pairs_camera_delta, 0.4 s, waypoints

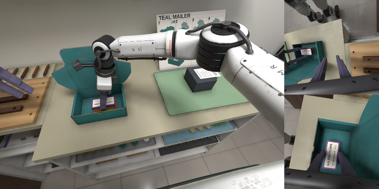R -176 30 561, -25 66 70, -21 -75 63, 50. L -417 -10 441, 33 55 77, -92 38 13, 34. Base. Head -12 50. Camera 1345, 0 -64 -77

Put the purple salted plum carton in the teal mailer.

R: position x=+0 y=+3 z=+3 rotation rx=+0.2 ry=+0.0 rz=+0.1 grip=-1 | L: position x=+0 y=+0 z=+0 | base forward=+0 left=+0 turn_left=+0.0 | head pan=+0.1 tilt=+0.0
